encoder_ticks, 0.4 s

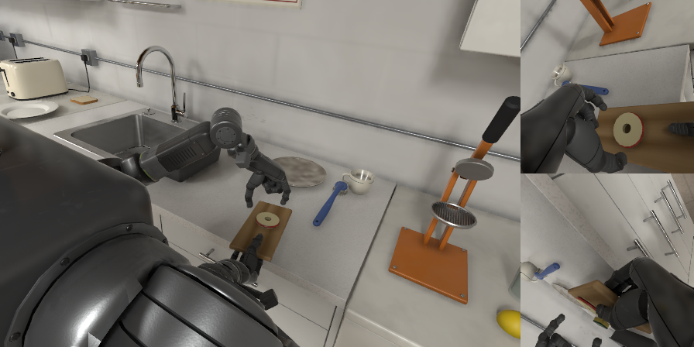R joints 27 31 -76 124 -29 -78 -111, 414 -55 61, 96 21 21, 22 -4 -98, 8, tips 15 35 124, 21 59 126, 4 58 125, -12 55 122, -28 55 110. L joints 53 12 -46 96 42 -85 10, 497 -23 117, 1 1 -100, -70 71 0, 48, tips 15 -4 123, 15 -90 125, 6 -43 74, -10 -40 66, -22 -39 60. Torso joints 380. Camera -62 -307 552, 76 42 -49, 52 -85 7
2354,2397,1180,3459,1722,1158,787,8,15,35,124,21,59,126,4,58,125,-12,55,122,-28,55,110,2650,2183,1524,3138,2531,1079,2166,48,15,-4,123,15,-90,125,6,-43,74,-10,-40,66,-22,-39,60,380

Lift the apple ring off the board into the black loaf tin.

2372,2367,1188,3447,1736,1143,769,0,17,50,119,20,49,122,4,55,124,-12,52,121,-28,55,110,2648,2182,1525,3134,2533,1082,2165,49,15,-3,123,15,-90,124,6,-44,74,-10,-40,67,-22,-39,60,380
